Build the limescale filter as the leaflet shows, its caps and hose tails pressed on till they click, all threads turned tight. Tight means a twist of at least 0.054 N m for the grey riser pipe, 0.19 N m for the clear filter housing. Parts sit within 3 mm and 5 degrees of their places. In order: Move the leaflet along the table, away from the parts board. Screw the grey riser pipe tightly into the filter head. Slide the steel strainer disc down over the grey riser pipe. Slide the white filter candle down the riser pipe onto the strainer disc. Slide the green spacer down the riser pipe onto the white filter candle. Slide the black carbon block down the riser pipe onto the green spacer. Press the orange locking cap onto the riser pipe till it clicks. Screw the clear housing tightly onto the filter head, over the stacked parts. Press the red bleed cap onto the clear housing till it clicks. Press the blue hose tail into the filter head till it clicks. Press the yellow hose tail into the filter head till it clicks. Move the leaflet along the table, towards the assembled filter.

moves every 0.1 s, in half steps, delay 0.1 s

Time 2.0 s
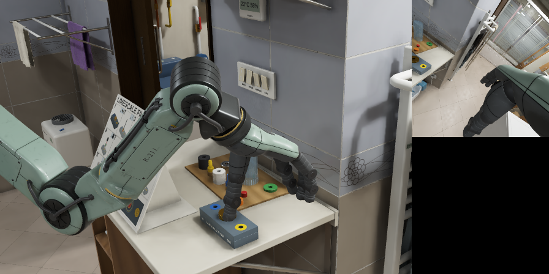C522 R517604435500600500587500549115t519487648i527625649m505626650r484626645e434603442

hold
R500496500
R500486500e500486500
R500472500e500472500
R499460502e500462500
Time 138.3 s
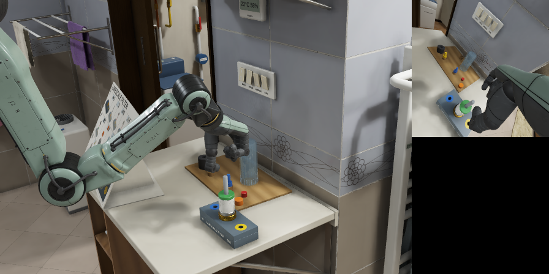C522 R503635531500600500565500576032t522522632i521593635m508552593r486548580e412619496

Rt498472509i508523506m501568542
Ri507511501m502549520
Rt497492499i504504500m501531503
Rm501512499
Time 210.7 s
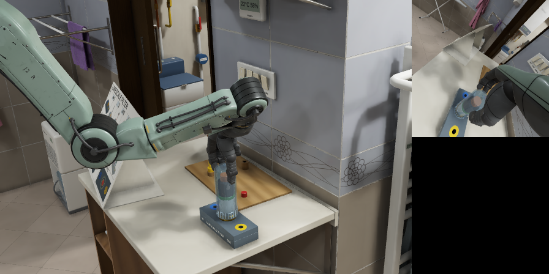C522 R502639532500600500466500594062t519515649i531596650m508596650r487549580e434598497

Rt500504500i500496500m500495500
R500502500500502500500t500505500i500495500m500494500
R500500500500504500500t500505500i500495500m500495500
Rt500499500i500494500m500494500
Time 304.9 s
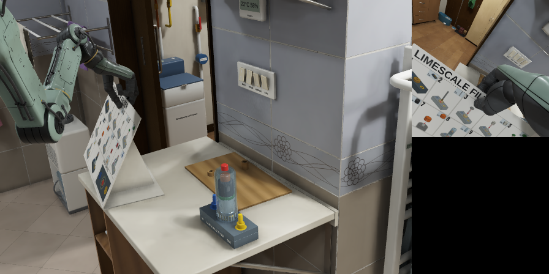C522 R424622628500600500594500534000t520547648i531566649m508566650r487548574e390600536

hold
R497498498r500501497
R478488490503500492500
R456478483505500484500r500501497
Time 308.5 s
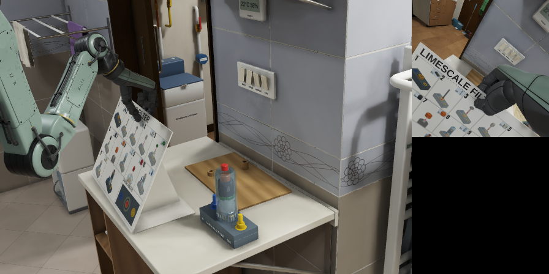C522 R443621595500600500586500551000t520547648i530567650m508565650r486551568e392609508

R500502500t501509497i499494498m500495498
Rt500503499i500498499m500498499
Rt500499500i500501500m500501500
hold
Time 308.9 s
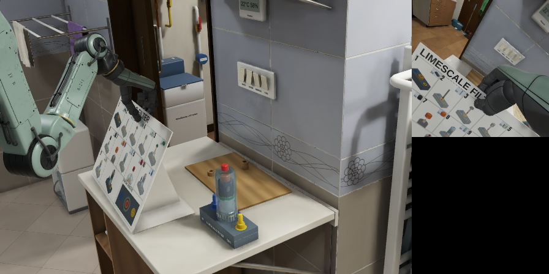C522 R443621595500600500586500551001t520547648i530568650m508566650r486551568e392609508

Rt500499500
Rt500499500i500501500m500501500
Rt500497500i500503500m500503500
Rt500492500i500507499m500509499r500499503
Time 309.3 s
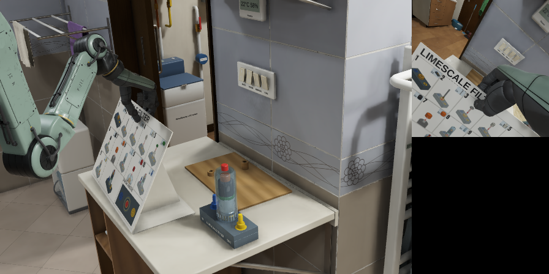C522 R443622595500600500586500551004t519545648i530570650m508568650r486551568e392609507

Rt500488500i500511499m500512499r500498507
Rt500491501i500509500m500508500r500497508
Ri500503501r500498507
Rr500499505
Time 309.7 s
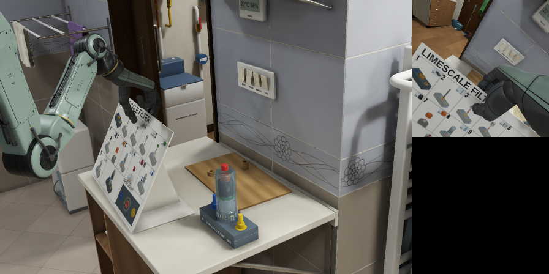C522 R443622595500600500586500551026t519534648i530581650m508579650r487548575e392609507

R502498501
R507484504r500500502
R513470509
R518460512
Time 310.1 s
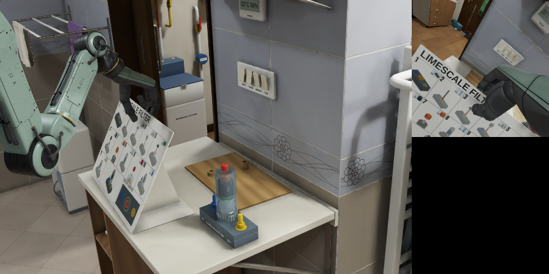C522 R444619596500600500586500551026t519534649i530579650m508579650r487548579e392609508

R521458512
R518454509
R513452509
R510454507
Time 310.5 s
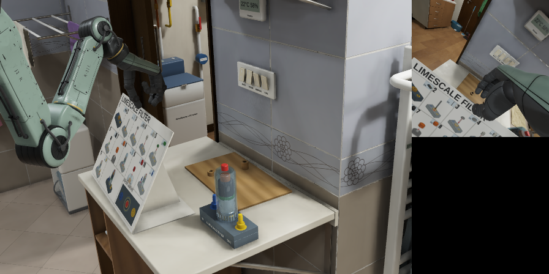C522 R448610598500600500586500551026t519534649i530579650m508579650r487548579e396607516

R509462504
R506478502
hold
hold
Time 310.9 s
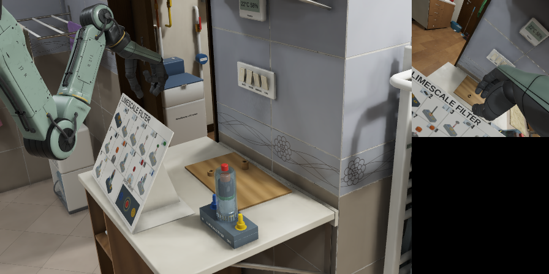C522 R449603599500600500586500551026t519534649i530579650m508579650r487548579e399605522

hold
hold
hold
hold
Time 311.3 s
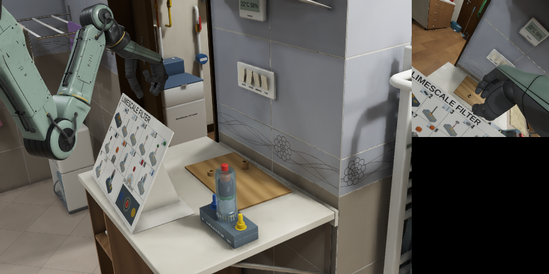C522 R449603599500600500586500551026t519534649i530579650m508579650r487548579e399605522

hold
hold
hold
hold
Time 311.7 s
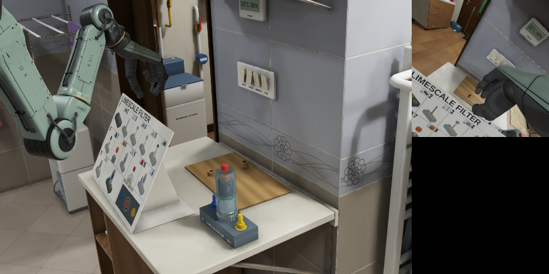C522 R449603599500600500586500551026t519534649i530579650m508579650r487548579e399605522

done
